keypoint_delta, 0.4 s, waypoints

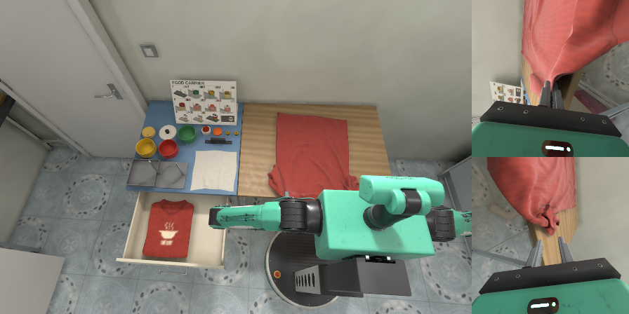R 634 1379 382, 5 45 89, 4 -89 45, 32. L 227 1413 470, 5 43 90, -3 90 -43, 3. Base. Camera 1625, -4 89 45, 100 5 0

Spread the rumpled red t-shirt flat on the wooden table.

R494489527509538469539512497 L500500500500496502500504498 B500500500
